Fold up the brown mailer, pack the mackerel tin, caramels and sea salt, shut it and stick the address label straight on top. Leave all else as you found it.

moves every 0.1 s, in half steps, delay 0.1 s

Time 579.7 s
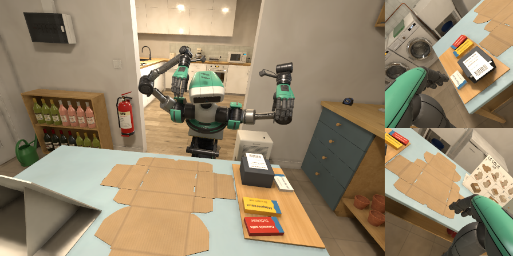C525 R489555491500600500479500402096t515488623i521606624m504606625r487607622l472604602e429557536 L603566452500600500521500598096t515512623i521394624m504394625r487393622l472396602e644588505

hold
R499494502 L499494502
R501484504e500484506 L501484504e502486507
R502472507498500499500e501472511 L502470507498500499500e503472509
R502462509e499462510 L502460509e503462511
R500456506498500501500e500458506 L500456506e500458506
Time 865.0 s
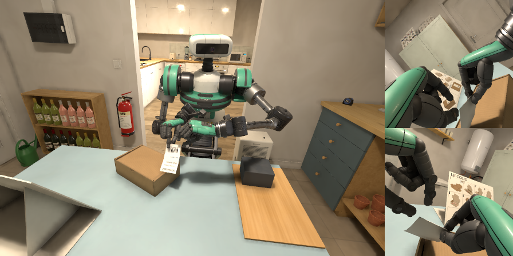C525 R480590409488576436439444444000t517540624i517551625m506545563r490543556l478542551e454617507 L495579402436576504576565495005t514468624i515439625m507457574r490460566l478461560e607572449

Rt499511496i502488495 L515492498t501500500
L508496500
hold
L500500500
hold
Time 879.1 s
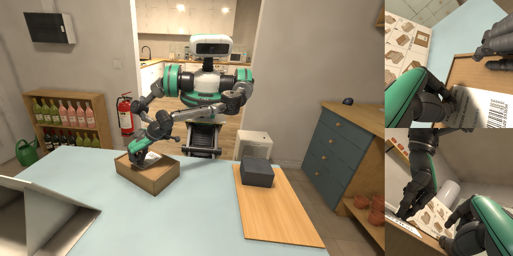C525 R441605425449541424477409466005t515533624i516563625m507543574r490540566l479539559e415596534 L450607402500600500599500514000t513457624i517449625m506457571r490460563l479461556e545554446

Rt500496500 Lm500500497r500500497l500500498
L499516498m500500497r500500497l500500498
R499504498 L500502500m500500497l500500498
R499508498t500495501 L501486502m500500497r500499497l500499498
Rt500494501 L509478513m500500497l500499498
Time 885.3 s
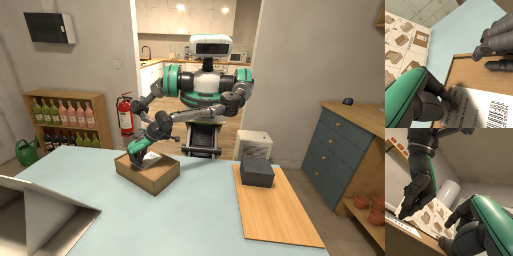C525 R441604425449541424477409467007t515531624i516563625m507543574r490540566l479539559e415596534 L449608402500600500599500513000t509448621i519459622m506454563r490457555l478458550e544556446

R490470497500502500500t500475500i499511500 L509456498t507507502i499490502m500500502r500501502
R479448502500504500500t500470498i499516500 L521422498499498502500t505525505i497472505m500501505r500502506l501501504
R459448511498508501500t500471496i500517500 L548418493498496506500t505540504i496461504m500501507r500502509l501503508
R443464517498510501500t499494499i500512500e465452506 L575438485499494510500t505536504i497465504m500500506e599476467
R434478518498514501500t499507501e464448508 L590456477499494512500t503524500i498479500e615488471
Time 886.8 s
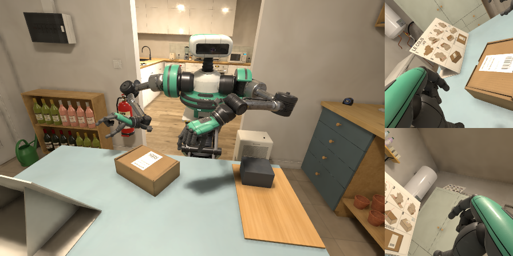C525 R400589435430538439471407475041t515508624i515585625m507544574r490540566l479539559e400567541 L501579388475597493593526527042t515492625i514415626m506456574r490460566l479461560e604552443

L498502499500500500500
hold
R502498501
hold
hold
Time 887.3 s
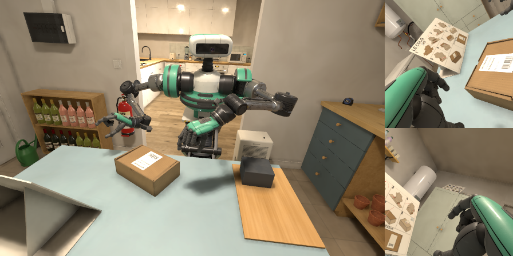C525 R400589435430538439471407475041t515508624i515585625m507544574r490540566l479539559e400567541 L501579388475597493593526527042t515492625i514415626m506456574r490460566l479461560e604552443

R501500502
hold
hold
hold
hold
hold
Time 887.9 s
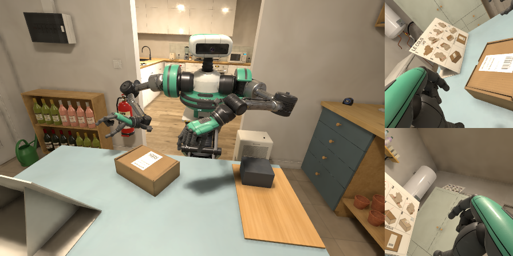C525 R400589436430538439471407475041t515508624i515585625m507544574r490540566l479539559e400567541 L501579388475597493593526527042t515492625i514415626m506456574r490460566l479461560e604552443

hold
hold
hold
hold
hold
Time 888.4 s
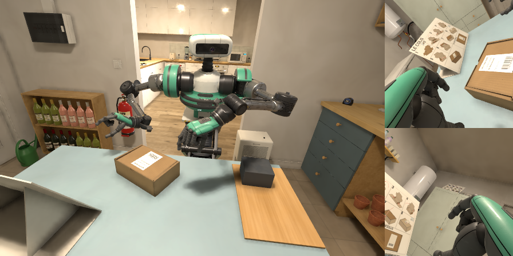C525 R400589436430538439471407475041t515508624i515585625m507544574r490540566l479539559e400567541 L501580388475597493593526527042t515492625i514415626m506456574r490460566l479461560e604552443

done
